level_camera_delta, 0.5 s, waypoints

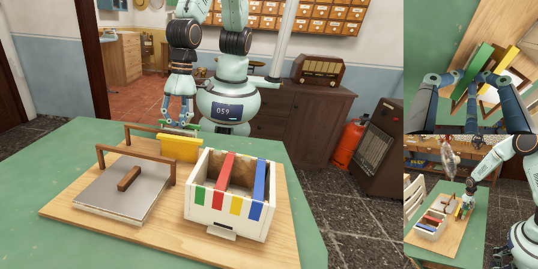R -53 280 591, -3 99 -14, -24 -14 -96, 17, tips 0 -22 146, 10 9 143, -10 9 144. Base. Camera 391, 3 47 88, 100 -7 0

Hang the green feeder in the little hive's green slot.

R520406472502537493484t500511496i494494496m506493496 B500500500
